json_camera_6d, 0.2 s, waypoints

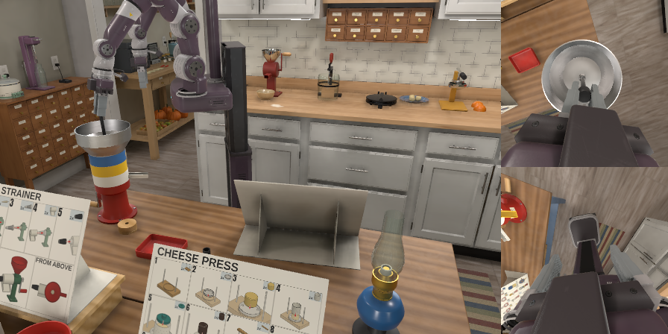R -493 -388 1794, 2 91 40, -18 -39 90, 94. L -549 -201 1412, -18 95 26, -64 -31 70, 23. Base. Camera 1588, -1 -91 -40
{"right": {"position": [-0.493, -0.388, 1.794], "rotation": [-0.984, 0.086, -0.156, -0.177, -0.395, 0.902], "gripper": 0.094}, "left": {"position": [-0.549, -0.201, 1.412], "rotation": [-0.746, 0.043, -0.665, -0.643, -0.309, 0.701], "gripper": 0.023}, "base": [0.000, 0.000, 0.000]}

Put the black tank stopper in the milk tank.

{"right": {"position": [-0.493, -0.388, 1.794], "rotation": [-0.984, 0.085, -0.156, -0.177, -0.395, 0.902], "gripper": 0.094}, "left": {"position": [-0.549, -0.198, 1.413], "rotation": [-0.746, 0.042, -0.665, -0.643, -0.309, 0.701], "gripper": 0.000}, "base": [0.000, 0.000, 0.000]}
